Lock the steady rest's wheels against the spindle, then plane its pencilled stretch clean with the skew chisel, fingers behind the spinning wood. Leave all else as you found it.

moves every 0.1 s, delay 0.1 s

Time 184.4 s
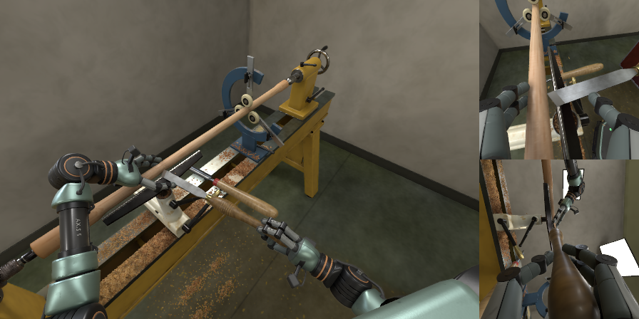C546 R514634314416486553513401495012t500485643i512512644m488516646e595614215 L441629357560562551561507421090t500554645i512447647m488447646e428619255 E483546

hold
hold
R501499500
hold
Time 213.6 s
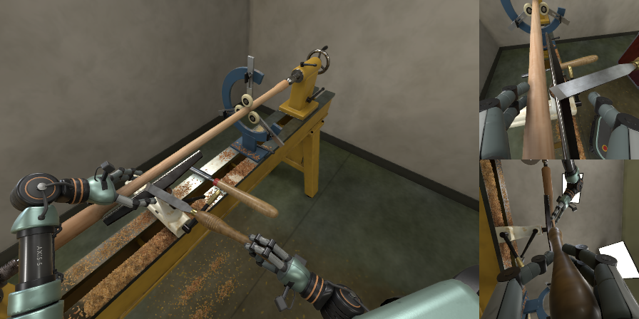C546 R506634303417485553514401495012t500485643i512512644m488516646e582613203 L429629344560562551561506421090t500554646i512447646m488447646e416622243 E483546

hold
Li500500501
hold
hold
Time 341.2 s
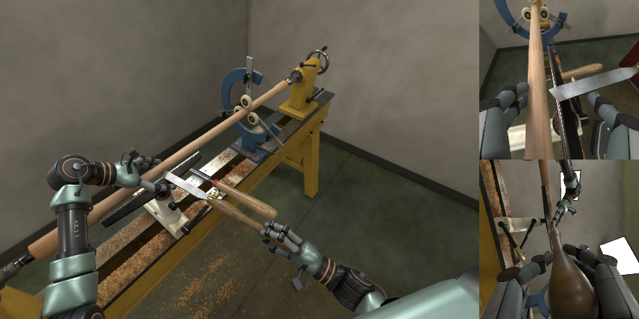C546 R515635312416485552516401498012t500485643i512513645m488516645e595613215 L440629356561562550560505420090t500554646i512447647m488447647e427619255 E483546

hold
hold
hold
hold
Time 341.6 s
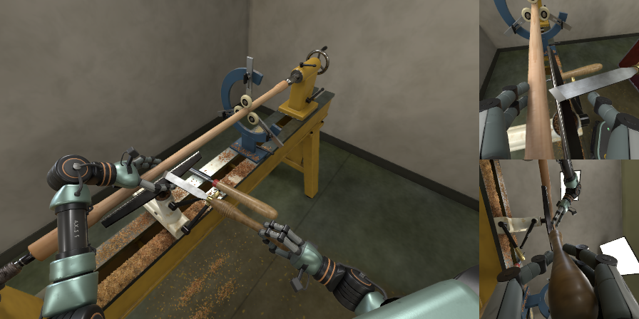C546 R515635312416485552516401498012t500485643i512513645m488516645e595613215 L440629356561562550560505421089t500554646i512447647m488447646e427619255 E483546

R501499498 L497502499t500503500i500501501m500502501
R503499497 L492501501
R503498497501500501500 L488500503t500503500i500500501m500500501
L487496505i500499500m500497500
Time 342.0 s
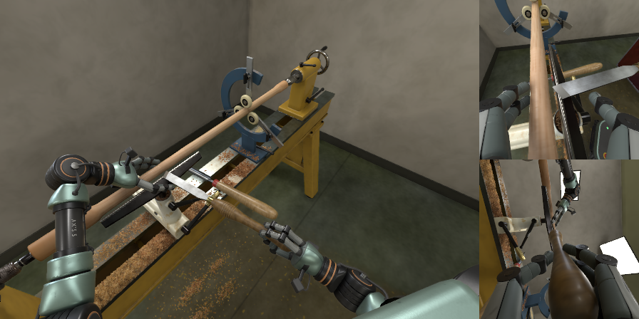C546 R516635312416485552516401498012t500485643i512513645m488516645e596612215 L438630357561562549560504420091t500556646i512447647m488449647e425619255 E483546

R500498498502500503500 L488489503i500497499m500496499
R500498498502500504500 L490482500
R501497498502500504500 L492474497
R502497497502500504500m500480490 L493469496t500497500i500502500m500502500
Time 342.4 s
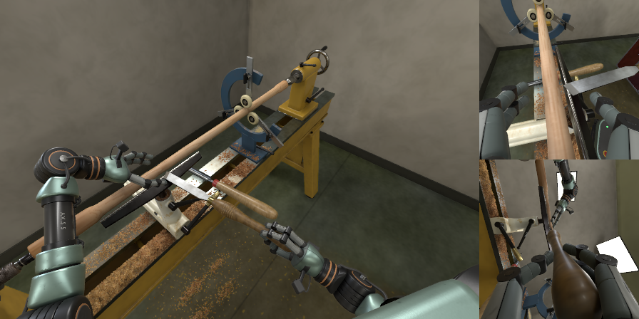C546 R516634311416481551520402496012t500485643i512513645m488516645e595613215 L434625358561562549560503420094t500557646i512445647m488445647e421616258 E483546

R508496496503500504500 L494467494502498499500t500494500m500503500
R514495496503500504500 L495470491503495498500t500498500i500502500m500502500
R520493495503500505500 L498478487504490496500t500495500i500502500m500503500
R524493495504500505500 L500486483506486495500t500492500i500506500m500506500
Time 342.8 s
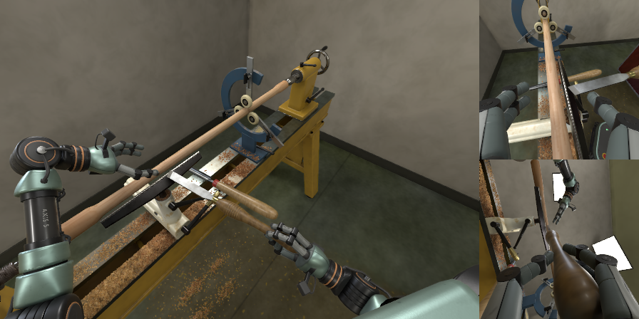C546 R521633310417477551523403493012t500485643i512513645m488516645e598612215 L431613355560560554564505423089t500553646i512447647m488447646e418615258 E483546

R525493496504501505500 L501493480508485494500t500501500i500500499m500499500
R524495498504502504500 L501497479508485493500i500499500m500498500
R523498502504503504500 L501500478508484492500
R521502505504505503500 L501501477508484492500
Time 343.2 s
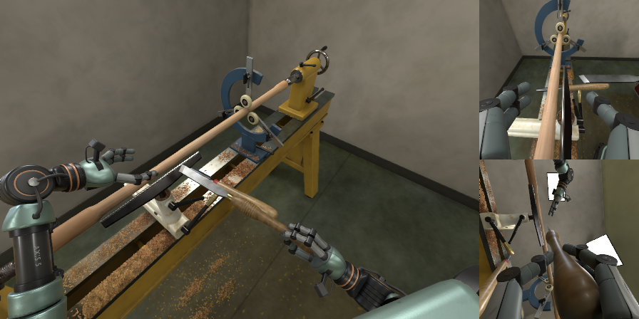C546 R531631310419472551527404489012t500485643i512513645m488516645e607606219 L431610349551548571580505440087t500552646i512448646m488448647e418623244 E483546

R519504508504506502500 L500502475508484493500
R518506509503506501500 L499502473508484493500
R517507511503507500500 L498502472508484492500
R515507512503507500500 L497503472508484492500
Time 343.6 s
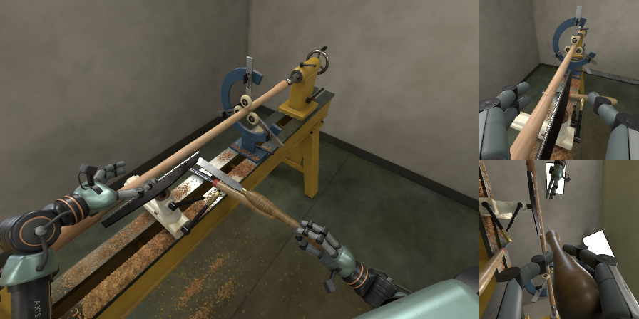C546 R539634314423470556526405484012t500485643i512513645m488516645e609604222 L431611339537535586592502460089t500554646i512447647m488447647e422630224 E483546

R513508514503506500500 L496504470509484492500
R511509515503506500500 L494504468509485492500
R510510517502506499500 L492505466508484492500
R508509517502505499500 L491505466508484492500
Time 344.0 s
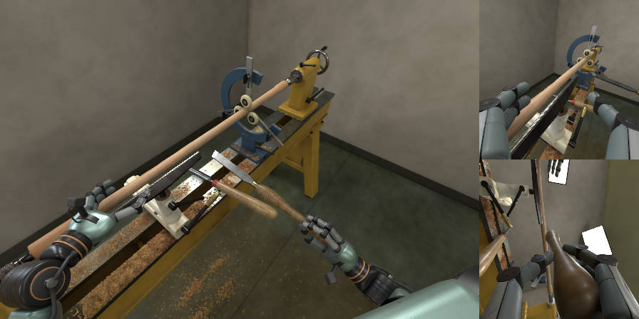C546 R544638320427470562522405480012t500485643i512513645m488516645e608606224 L428612327519521596598494482089t500554646i512447647m488447647e429631202 E483546

R506510517501504499500 L491506465508484492500
R505510518501503499500 L490507464508485492500
R503510519500502499500 L489508462508485492500
R501509519500501499500 L487510461508484492500
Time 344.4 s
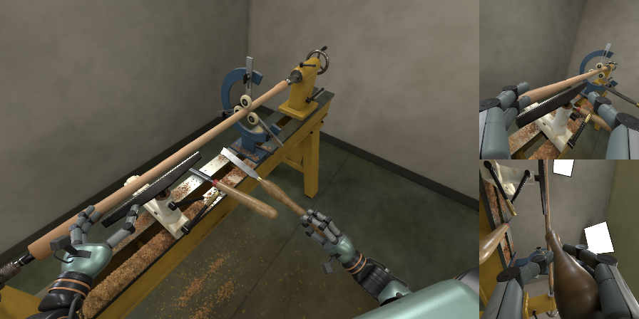C546 R547643328430473566517404479012t500485643i512513645m488516645e606610228 L424615313499509600599484502089t500554646i512447647m488447647e439626181 E483546

R500509519499501499500 L485510461508484492500
R499509519499501499500 L484511461507484492500
R499506514 L487509471505488495500
R498502508 L491505482503492497500
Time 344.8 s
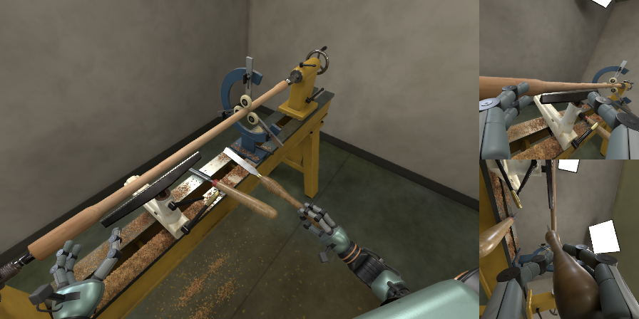C546 R547647336430477567514403481013t500485643i512513645m488516645e603614233 L418619297478501598593472521089t500554646i512447647m488447647e449616165 E483546

R498500505501500501500 L495503490502496498500
R498500504 L496503491502497498500
R499501504 L496503490502497499500
R499500503 L496503490502496499500
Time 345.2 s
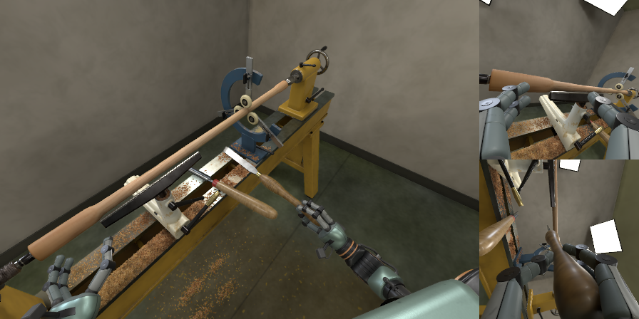C546 R547648339430477567514403482012t500485643i512513645m488516645e601616235 L416621293472499596591468526089t500554646i512447647m488447647e452612161 E483546

R499500504 L496503490502496498500
R499500504501499501500 L496502489502496498500
R498501505 L495503487502495498500
R496503511500499500500 L491507476504491497500
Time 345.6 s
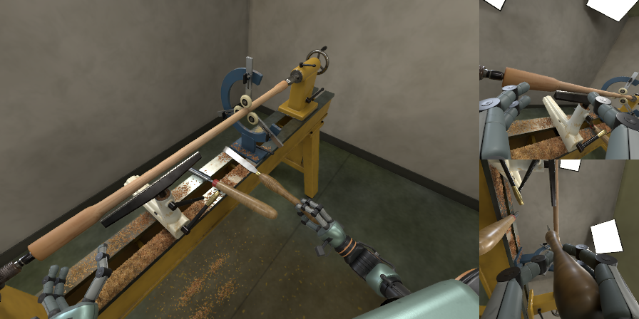C546 R547649341429478567514403482012t500485643i512513645m488516645e600617237 L414622289466497594589466531089t500554646i512447647m488447647e455609159 E483546

R495504517499499500500 L486512463507487495500
R494504520499499499500 L484514455509485494500
R493504520499499499500 L484514454510484494500
R492504521498499500500 L483514454510483495500
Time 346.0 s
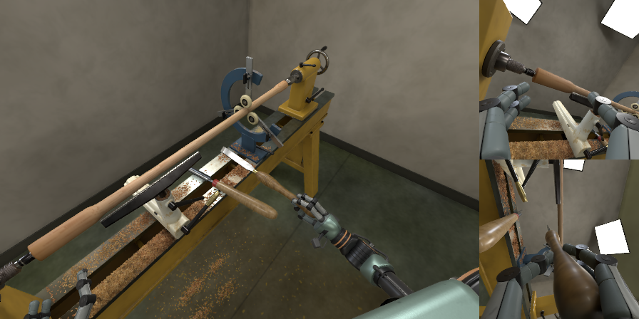C546 R545652348428481566512402485012t500485643i512513645m488516645e598619242 L408626273450491586579456542089t500554646i512447647m488447647e459603154 E483546

R492504521498498500500 L482514455510484495500
R492504522498498499500 L479515454510484495500
R491503522498498499500 L476515454511483496500
R490502521497498499500i500485493m500480491 L474515454511483497500
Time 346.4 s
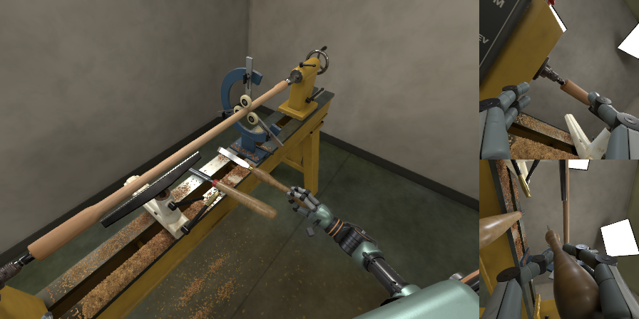C546 R542654357426486565510401490013t500485643i512513645m488516645e593622249 L400632254431484571565444551089t500554646i512447647m488447647e460598150 E483546

R490501520497498499500 L473513456510484497500
R491501520497498499500 L472513455510484497500
R491500520497498499500 L471513456511484497500
R490500520497498499500 L470512457511484498500
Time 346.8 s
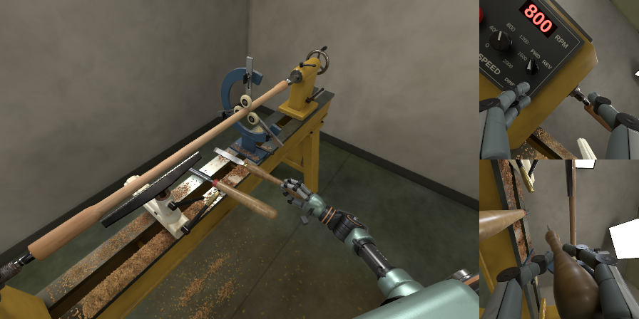C546 R538656367423493563507400497012t500485643i512513645m488516645e589624259 L387639233415478548549433555089t500554646i512447647m488447647e451598148 E483546

R490500521497499499500 L469512457510484498500
R490500521496499498500 L468512457510484498500
R490499520496498498500 L467512458511484498500
R490498519497498499500 L466511458511483499500
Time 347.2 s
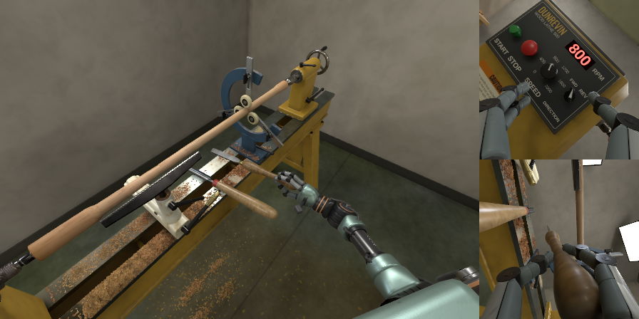C546 R534656376421501562502400504012t500485643i512513645m488515645e585624267 L374643214407474525535424554089t500554646i512447647m488447647e441599148 E483546

R491499516497499499500 L466511460510483499500
R495499509 L464511461510483499500
R498498502 L463510464510484499500
L463509471510485500500
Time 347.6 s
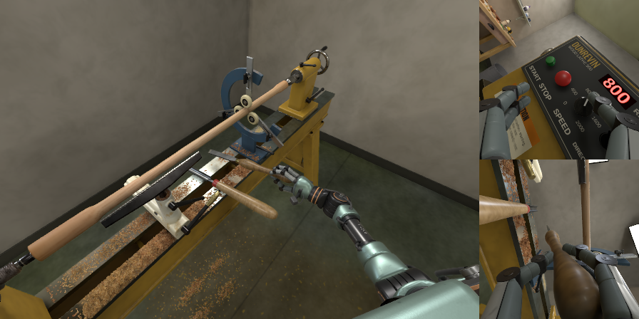C546 R532657380421505561500400508012t500485643i512513645m488515645e582624271 L362647199404473502524417551089t500554646i512447647m488447647e432601149 E483546

L464508479508487500500
L469505494505491500500
L476502507503496500500
L483500512
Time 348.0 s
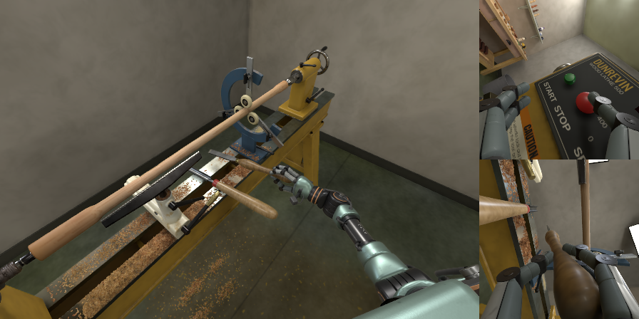C546 R532657380421505561500400508012t500485643i512513645m488515645e583624271 L348650193405473485517413546089t500554646i512447647m488447647e419603155 E483546

L487499510
L491499508
L491500508500500499500t500501500
hold
